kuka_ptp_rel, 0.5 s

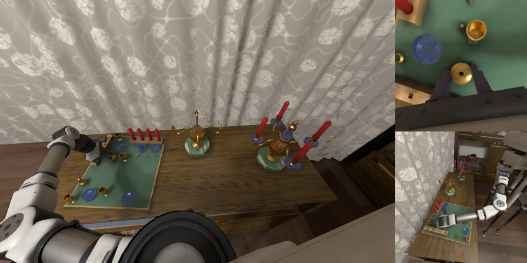R joints -68 79 92 65 79 81 85, 776 289 805, 7 -34 -94, -98 -19 0, 41. Torso joints 652. Base. Camera 246 -23 1444, 66 -20 -73, -29 -96 0

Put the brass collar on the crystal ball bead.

PTP_REL {A1 -1.25, A2 3.42, A3 -1.81, A4 4.26, A5 -1.80, A6 2.52, A7 -3.59}
GRIP(30.8)
